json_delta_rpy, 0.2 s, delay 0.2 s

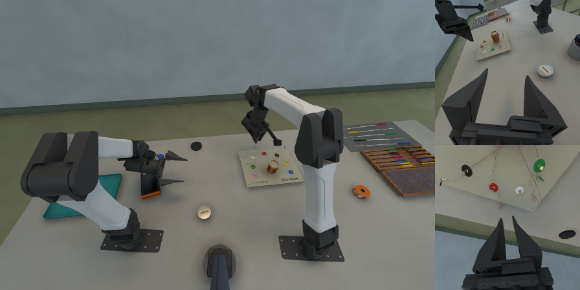R 465 -158 94, 21 6 -98, -63 77 -9, 20. L 265 146 129, 6 -94 -33, -90 9 -42, 75. Camera -81 3 645, 68 3 -73, 4 -100 0

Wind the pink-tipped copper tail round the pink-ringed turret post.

{"right": {"position": {"x": -17.3, "y": 11.1, "z": -1.0}, "rotation": {"roll": -3.6, "pitch": -0.9, "yaw": 12.6}, "grip": 0.26}}
